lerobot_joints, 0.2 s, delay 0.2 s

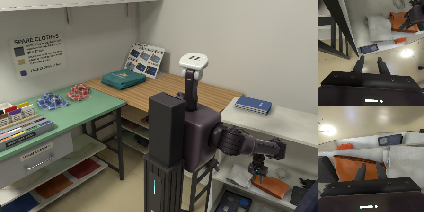R joints 68 25 -104 58 -54 -15 -68, 573 -208 492, 17 -9 -98, -19 97 -12, 30. L joints 79 18 -126 113 -41 -57 -14, 386 10 573, 54 -16 -82, -12 -99 11, 39. Torso joints 529. Base. Camera -848 -666 1661, 65 62 -43, 70 -72 2
{"right_j1.pos": 68.0, "right_j2.pos": 24.7, "right_j3.pos": -104.5, "right_j4.pos": 58.5, "right_j5.pos": -54.4, "right_j6.pos": -15.1, "right_j7.pos": -67.6, "right_grip.pos": 28, "left_j1.pos": 79.0, "left_j2.pos": 17.7, "left_j3.pos": -125.9, "left_j4.pos": 113.3, "left_j5.pos": -40.9, "left_j6.pos": -57.4, "left_j7.pos": -14.3, "left_grip.pos": 36, "t1.pos": 529.2, "forward.pos": 0.0, "left.pos": 0.0, "turn_left.pos": 0.0}

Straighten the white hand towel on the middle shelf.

{"right_j1.pos": 67.8, "right_j2.pos": 24.6, "right_j3.pos": -103.9, "right_j4.pos": 58.6, "right_j5.pos": -54.4, "right_j6.pos": -14.0, "right_j7.pos": -67.7, "right_grip.pos": 30, "left_j1.pos": 79.0, "left_j2.pos": 17.7, "left_j3.pos": -125.9, "left_j4.pos": 113.3, "left_j5.pos": -40.9, "left_j6.pos": -57.4, "left_j7.pos": -14.3, "left_grip.pos": 36, "t1.pos": 529.2, "forward.pos": 0.1, "left.pos": 0.0, "turn_left.pos": 0.0}
